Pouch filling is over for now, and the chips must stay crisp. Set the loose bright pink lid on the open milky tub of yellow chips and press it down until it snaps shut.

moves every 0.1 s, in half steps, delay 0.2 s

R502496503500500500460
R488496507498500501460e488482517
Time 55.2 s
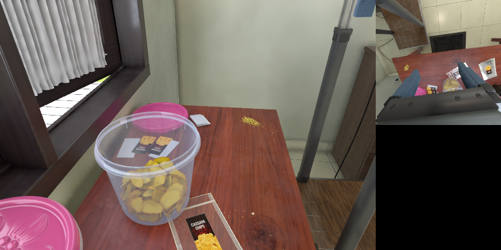C531 R574521361500600500491500400094e508480419

R463496511494502502460e475464540
R436496519490504503500e463476567
R415498528487504503500e454500594
R406500532484504502460e455512608
R406504535482504503460e463520612
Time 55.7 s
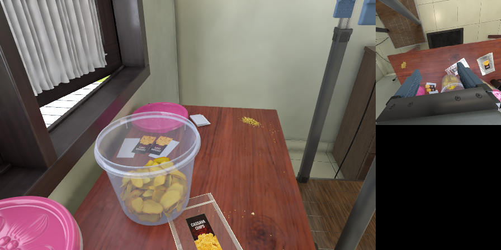C531 R563520364498600494489494401084e503475428

R407508537484504505465e472522610
R408514541485506504500e478526616
R410518544485506504500e485532621
R413522547484506505500e497536616
R416526548484504505500e506556619
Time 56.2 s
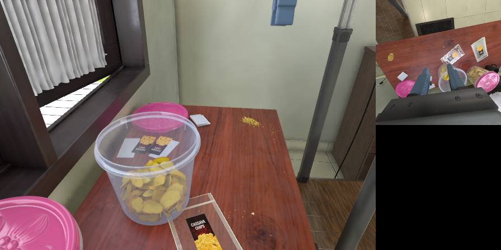C531 R536524374495598479485478403039e494480459

R420532550482504503500e520568614
R424536552482506503500e527558613
R425538553484506505500
R429542555485504504500
R433544557485504504500
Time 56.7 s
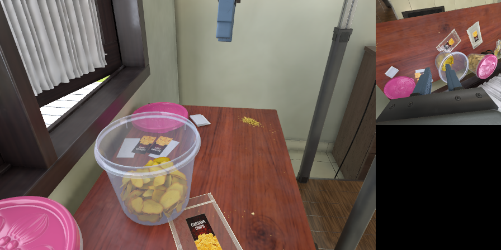C531 R512533388490593464482462409036e497495491

R437548559485506504500e556548595
R440552559485506504500e560544587
R443554560485504504500e565546581
R445556560485504504500e569546573
R449558562485506504500e572544563
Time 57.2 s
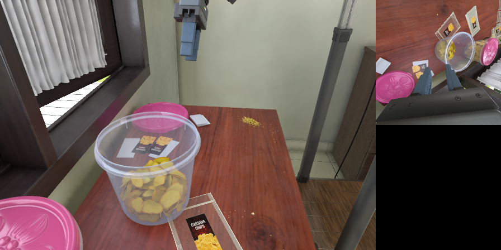C531 R494548404485586451480449416036e511509519

R452560562485506504500e570540554
R455562563487504503500
R458562563487504503500
R461564563487504503500
R463566564488504504500e554524527
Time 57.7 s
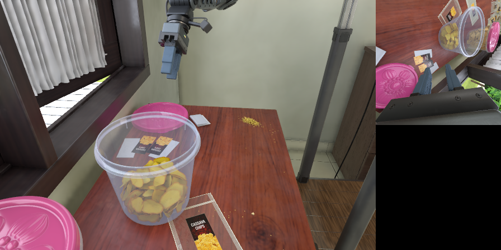C531 R480565422480578441478437425036e531521535

R465568563488504504500e547520522
R468568563487504503500
R469570565488504504500
R472570565490504503500
R477560556491504502500
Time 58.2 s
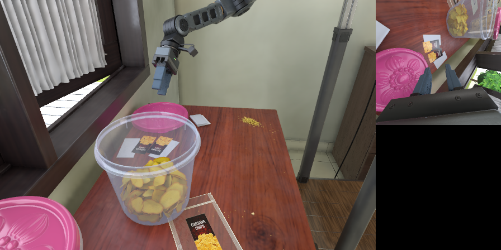C531 R469585440476569432477428434036e545528542

R483546541492502503500
R491526525
hold
hold
hold
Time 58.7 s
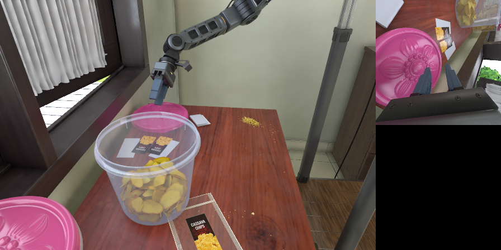C531 R465598451473564428478423440036e554536540

hold
Re497494502
R503494498
hold
hold
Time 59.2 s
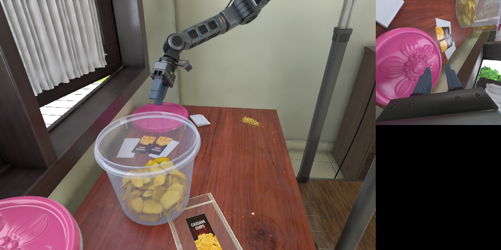C531 R464598451473564428478423440036e553536540

hold
R503502498
R504516495
R505524494
R505526494
R505520496
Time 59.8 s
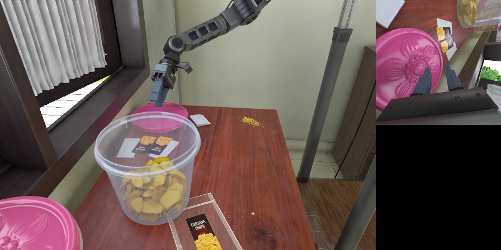C531 R465601450473564428478423440036e553536539

R503514498
R503510500
R503508500
R501506504
R503504510
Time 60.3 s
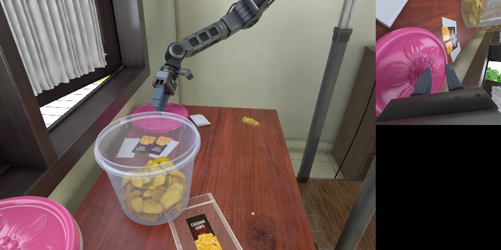C531 R466606450473564428478423440036e554540537

R506502521
R510504533
R511504537
R510502533
R509502521
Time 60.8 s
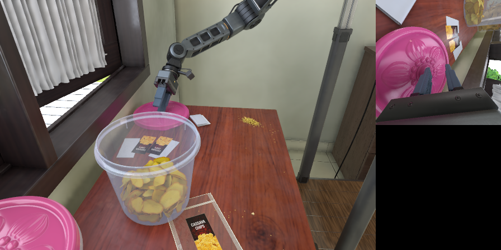C531 R467607455473564428478423440035e557540538

R506502511
hold
hold
hold
R504490505500500500500
R507476512496500501500
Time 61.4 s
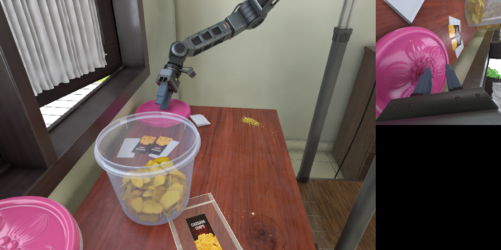C531 R468607459473564428478423440035e560540539

R513464533486500505500
R522462554479500509500
R526474569475500510500e570526499
R528488575472500509500e563530487
R529498574470500510500e552534475
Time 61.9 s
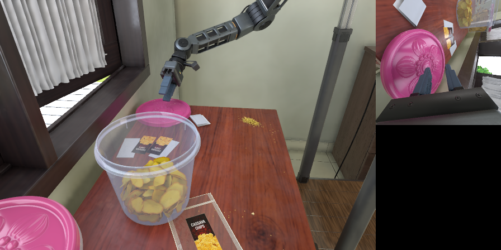C531 R471600468470554421481416450036e569542541

R526502569469500512500e535534467
R523514558467500513500e511534461
R520528548469500512500
R513534533473500511500
R506536518475500510500
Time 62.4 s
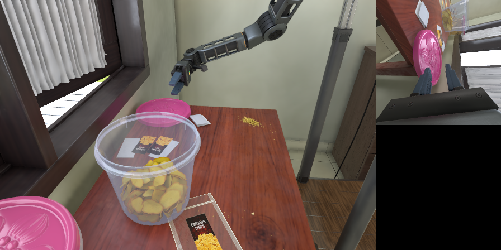C531 R478603487465525409491403477036e581551534

R502534503479498509500
R499530493485500507500
R495522481488500504500
R491512472494500502500
R490504470498500501500
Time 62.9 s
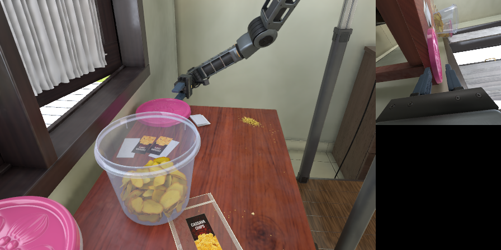C531 R479612490464502407499400498036e570556524

R493498475
R496496485
hold
hold
hold
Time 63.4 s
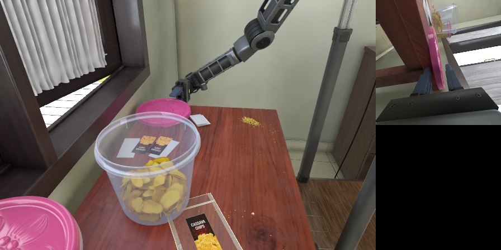C531 R477614484465500406500400500036e566557520

hold
hold
hold
hold
R501498502500500500496
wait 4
R502496499498500501496
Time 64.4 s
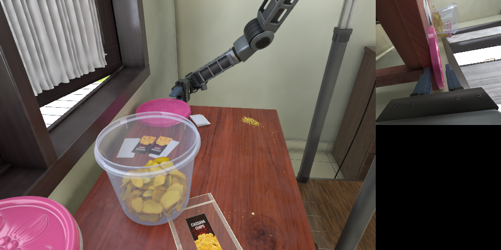C531 R477614484465500406500400500036e565557520

hold
R502496499500500500496
hold
R502496499500500500496
hold
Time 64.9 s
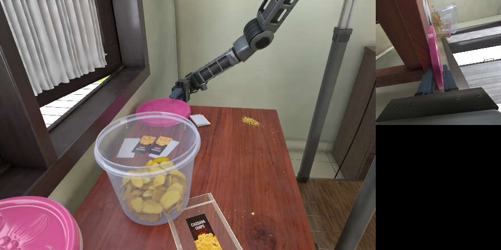C531 R477614484465500406500400500024e565557520

R503498500500500500496
hold
R502496499500500500496
hold
R502496499500500500496
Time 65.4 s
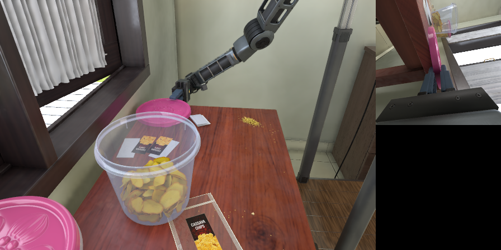C531 R477614484465500406500400500016e565557520

hold
hold
R504488499
R512474499e534504514
R519454495500500500505e556506520
R525432490e575508518
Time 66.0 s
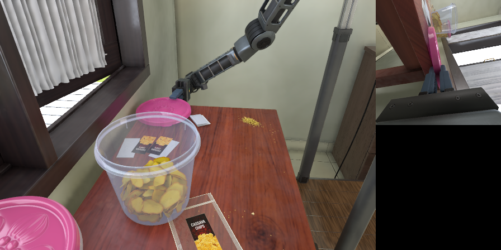C531 R477612484465500406500400500013e566557520

R527414482e579506514
R525402473e574502514
R521398461
R516402449500498500500
R511410439503498500500
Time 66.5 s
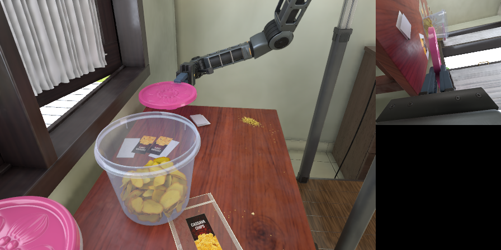C531 R483592479464501407499400499013e586558525

R505418428e517494509
R502428418500500500500
R501438410502500499500
R500448406
R498458403502500499500
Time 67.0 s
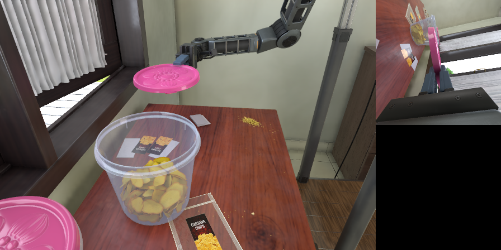C531 R484570459465503407499400497013e594558527

R499466397503500500500e467504493
R500474396503500500500e463504491
R502482395e459506483
R502486392502500499500e456508476
R502490392
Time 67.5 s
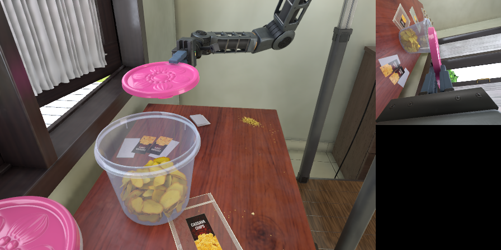C531 R484560431465506407498400495013e587559525

R503494394504500499500
R505500395
R506502394
R506506399502502499500
R508508413
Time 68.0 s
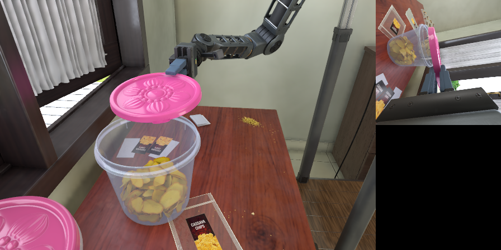C531 R484559401465508407497400492013e574561516

R506506432503500500500
R505504451
R504502469502500499500
hold
hold
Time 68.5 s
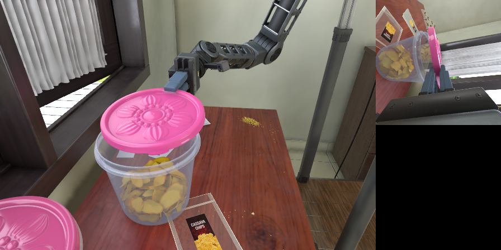C531 R485561382465510407497401490013e569566500

hold
hold
R495500486
R486502473
R488506474
R492508483
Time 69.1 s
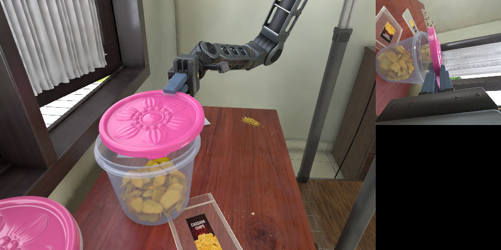C531 R484561380465511407496401490013e568567497

R497508492
R500510500
R505506506
R506498508
R505494506
